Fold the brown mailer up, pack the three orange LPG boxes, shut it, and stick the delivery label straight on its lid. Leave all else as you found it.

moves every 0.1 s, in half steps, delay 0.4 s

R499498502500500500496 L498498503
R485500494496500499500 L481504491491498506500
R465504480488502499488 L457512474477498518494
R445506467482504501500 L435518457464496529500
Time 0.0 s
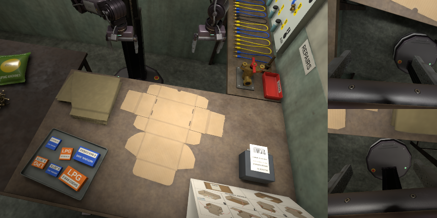C561 R456667423500600500400500500110e400643487 L556661420500600500400500500110e574553481

R432506458479504502500 L418522446455492534500
R424508452474504501492 L410526440449490540493e503646581
R416510446472504502500 L410528437442484539500e484646587
R409510441472506502491 L416528439440476531485e465636578
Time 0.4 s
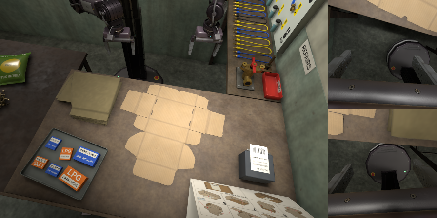C561 R450668419499600492400499502098e394644488 L548663414487598484401487499104e577562489

R406508439470506500500 L415524443451470509500e454624546
R406508439469506502493 L409520448469470488492e441626509
R409508441469506502500 L400510454492488470500e422636471
R416508446472504502496 L394502455511510461497e410626430
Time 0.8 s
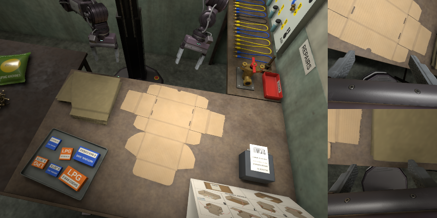C561 R432670406498596473400499506081e380644490 L528670400468577445408460499083e574592506

R435506457479504502500 L393496454517522460500e415594396
R454504471484504501500 L399494456516526465500
R477500488 L419494466513524472500
L443494476509518481500
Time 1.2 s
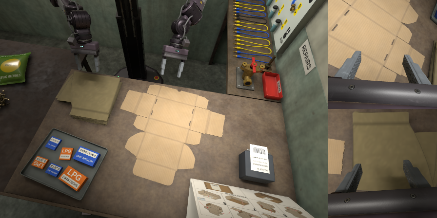C561 R410672392495586450400500510070e366641494 L504673387488577437402481496072e558620501

L471496492504508491500
L492496501501502498497
L500498503500500500497
L502500501500500500497
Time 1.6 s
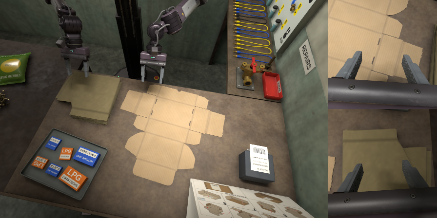C561 R406672389494584446401500511070e363640496 L489672380494584445401499510072e543630480

hold
L499498502
hold
R499498502
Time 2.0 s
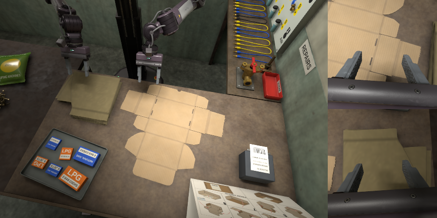C561 R406672389494584446401500511070e362639496 L488672380494584446401501511069e541631479

hold
hold
hold
hold
L500498503
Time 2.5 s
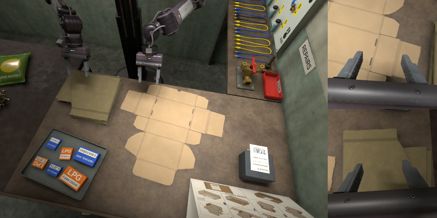C561 R406672389494584446401500511070e363640495 L488672380494584446401500511069e541631479

R499498504
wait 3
B500502499
B502508498
B503516496
L506500502 B505525494
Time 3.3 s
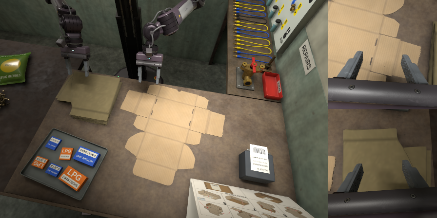C561 R406672389494584446401500511070e362639496 L488672380494584446401500511069e541631479

B507533492
B509540490
B509546488
B510551487
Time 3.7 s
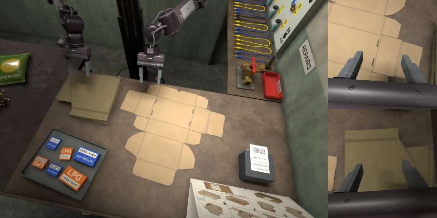C561 R411672388493584446401500513070e369640495 L494672378494584446401501513069e547631476

B512555486
B513558485
B513560485
B512560485
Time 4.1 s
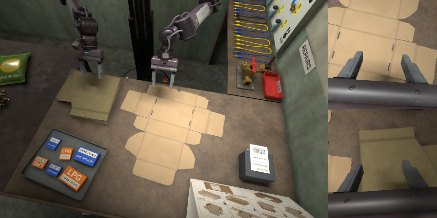C561 R428672385491584446401500517070e388640494 L510672372492584446401501516069e566631469

B512560485
B512559485
B512556485
B511552486
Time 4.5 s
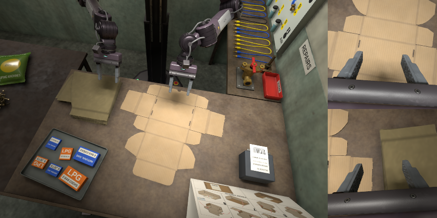C561 R447672380489584447402500521070e414640490 L528672364489584447402500520069e590631457

B510547488
B509541490
B507534491
B505527493
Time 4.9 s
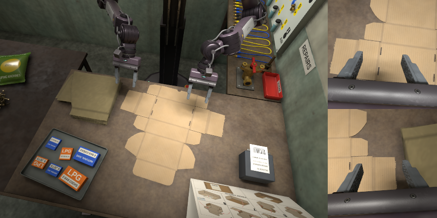C561 R468672374486584448403500526070e437639486 L548672354486584447403500525069e612631445

B504519495
B502511497
hold
hold
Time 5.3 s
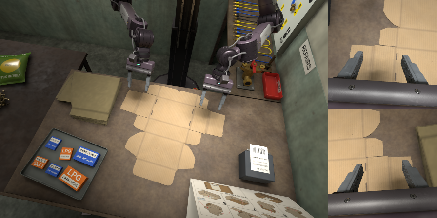C561 R479672371485584448404500528070e453640484 L558672348485584448404500528069e626631437

hold
hold
hold
R502522487506500496500 L494524490507500499500
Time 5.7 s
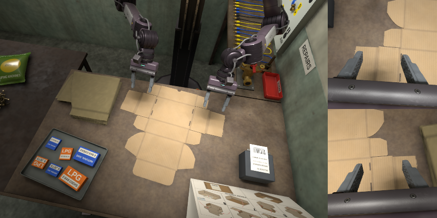C561 R479672371485584448404500528070e455640483 L559672348485584448404500528069e628631436

R498550472514500494500 L482550478514502498500
R494576457520498490500 L471574464523502498500
R492592449524498487500 L465592454528502498500
R493594450524498487500 L461594456528502498500
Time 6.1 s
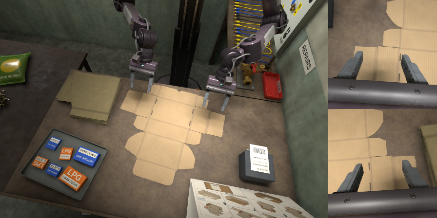C561 R479676369486586451404501528070e458641482 L558676346485586451404500528069e626631434

R493588454523498489500 L467586459526502497500e410482438
R495570464520498490500 L475570470521502497500e415478445
R496552476515500492500 L480552481517502497500
R499528488 L489528490
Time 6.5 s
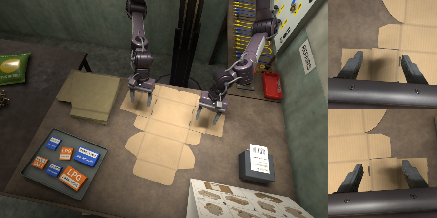C561 R478693358494594465404504528070e473643468 L551694337486594468404496529069e610631422

R501506498503500499500 L498508499
L503498504500500500500
hold
hold
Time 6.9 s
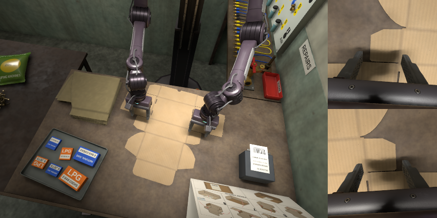C561 R477706352500597476404506528070e477640455 L546706331487597480405494530069e596627413

hold
hold
hold
R498498504 L500496504
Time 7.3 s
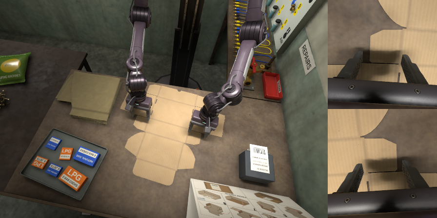C561 R477706352500597477404506527070e477640455 L546706331487597480405494530069e596626413

hold
hold
R499518502505500498500 L499518502507498499500
R502538501513500495500 L497538501513498495500
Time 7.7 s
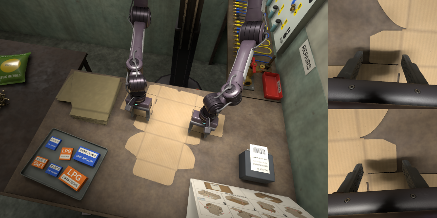C561 R477706352500597477404506527070e477640455 L546706331487597480405494530069e596626413

R503536499 L495536502511500496500
R503524499 L496524503
R503512504 L499510506
L501506507
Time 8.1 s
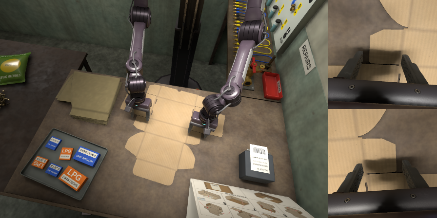C561 R477710352501598482404506528070e478638451 L546710331489598485405493529069e591623409

hold
hold
R503504504 L501504507
R505502504 L499502506
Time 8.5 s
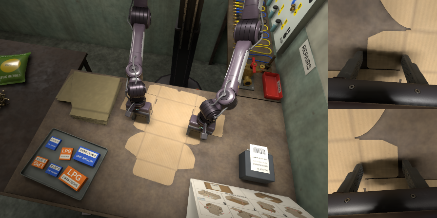C561 R477713351501598482404506528070e477637449 L545713331490599487405494529069e588621408

R510502503 L494502508
R518502500 L488502512
R521502499 L483500512
R518500500 L486500511
R513498502502500501500 L489498508498500499500
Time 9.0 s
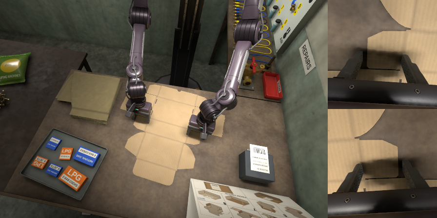C561 R477713351501599483404505528071e477637449 L545713331491599487404495529070e588622408

R511496501502500505500 L490496506496500494500
R511494501502502510500 L490494506496498489500
R510490498503502513500 L490490506496498489500
R512482499503500508500 L489482508498498495500
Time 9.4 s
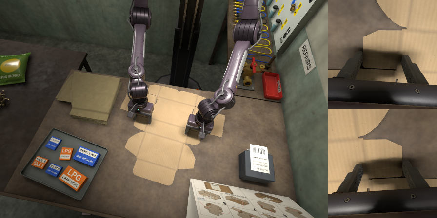C561 R479713351499599484404504528071e478637448 L544713332492599486404497529070e588622409

R514472498501500503500 L488474507499500497500
R520468496501502507500 L482468509498500495500
R519470498500502509500 L482470509497498492500
R496486505496498494500 L505488503501500507500
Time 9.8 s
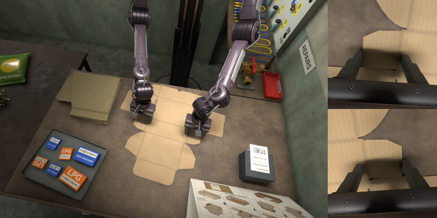C561 R480711351490599487405494529071e477636446 L543710332502599484404506527070e587623409

R470508512494496477500 L529508496506504523500
R475528510494496475500 L528526498506504523500
R498538504494498481500 L504536502504502520500
R516526499495498491500 L485526508
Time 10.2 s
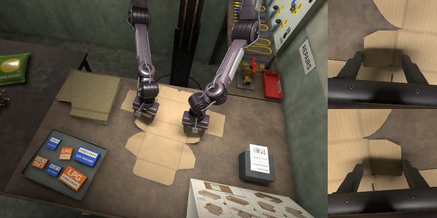C561 R479707351490599487405494529070e476636447 L544707332501599484404505527069e588623409

R526506497 L474504512501502503500
R522486495 L477486511
R514472498 L483472507
R520466496 L480466508
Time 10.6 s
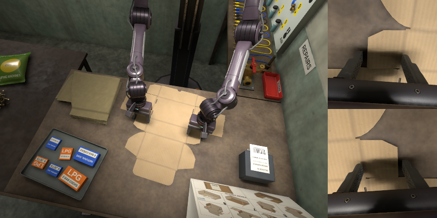C561 R478713351501599483404506528070e478637449 L545713331490599487404494529069e589623409

R521468497 L477468511498500504500
R525468494492498498500 L474466512494502508500
R529466494484498497483 L471466513488502512484
R529472496478498494500 L473472514486502515500
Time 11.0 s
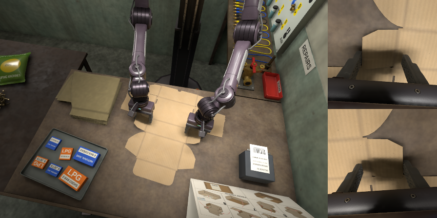C561 R481707350500599483404505528071e479637449 L542707332491599486404495529070e589623410

R526480497478496494468 L476480513487504518469
R526490497479496492500 L474490512489506519500
R527498495483496489500 L472498511491506518500
R533506492488496488500 L467506513497504516500e501502503
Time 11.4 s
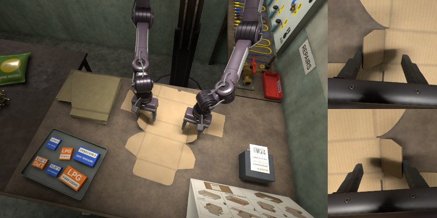C561 R487701349503596471404511526056e481640454 L536701334482596478406489531069e594629415

R537512489493494488500 L464512514502504514500
R533520492497494487500 L467520513503504513500
R528526494496496489500 L471526513504504511500
R521530497496498494500 L479530512
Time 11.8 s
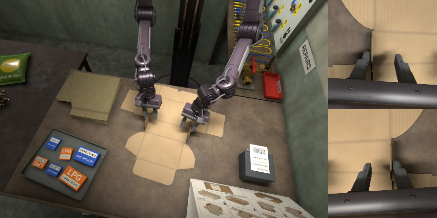C561 R493701348510592462404520522038e484641459 L531701336470592474408480535038e597631419

R513532500499500497500 L486530506
R506524501 L493522505
R502512501 L498512504
R501506503
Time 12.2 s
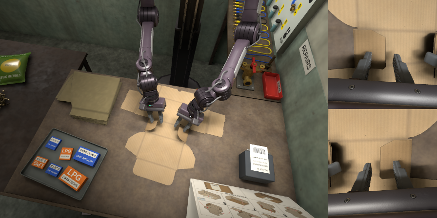C561 R500708345518590460405527518038e487641457 L524708338463590477411473537038e593631418

hold
hold
R496482503499500502500 L504482502498500499500
R491456505497502505510 L509454500495498497510
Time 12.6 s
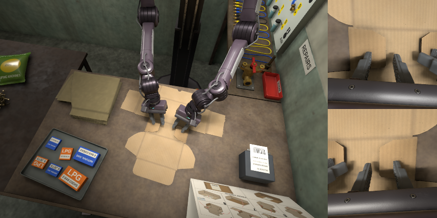C561 R500710345518590460405527518038e487640455 L524710338463590476411473537038e592631418

R478424509495506515500 L522424495488494492500
R468412524494508522517 L538414505484492488517
R471436559496506518500 L554436535486494487500
R480474590498506513523 L566472566490494488516
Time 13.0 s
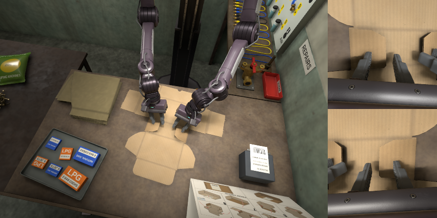C561 R499705345516590459405525518038e486641458 L524705338464590475410475537038e594632420

R487496607502504510500e451508587 L569496583494496490500
R492506612503504508506e451500587 L568506589499496493506
R492512612504504506500e453492586 L566512588501496494500
R493516610505502504500 L564516587502498492503
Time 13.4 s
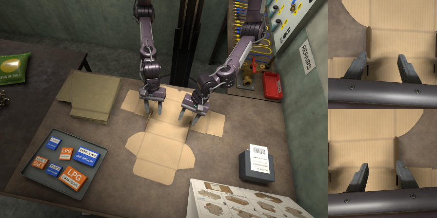C561 R493692360501590456403512523061e478644471 L537692347475590463407488533061e608636429

R493532601513502500500 L561532581511498492500
R493548588524502496500 L552548570520498490500e512502530
R495550560527500495500 L538552550525500490500
R498544535522500495503 L522544528524500492500
